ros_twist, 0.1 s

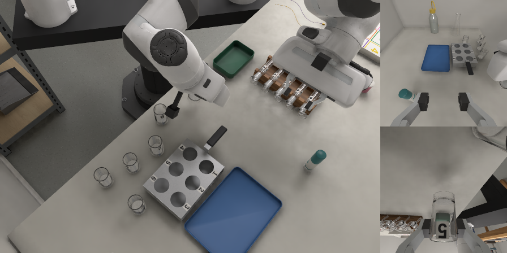R 562 88 883, -28 26 -92, -70 -71 1, 35. L 698 293 991, 57 -67 -47, -76 -65 0, 45. Camera 1028 -18 1589, -44 9 -89, 17 99 1

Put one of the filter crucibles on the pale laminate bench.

right_twist: {linear: {x: 0.002, y: -0.002, z: -0.031}, angular: {x: 0.50, y: 0.43, z: 0.05}}
right_gripper: {position: 0.027}
left_twist: {linear: {x: 0.000, y: -0.001, z: 0.000}, angular: {x: 0.00, y: 0.00, z: 0.00}}
left_gripper: {position: 0.045}
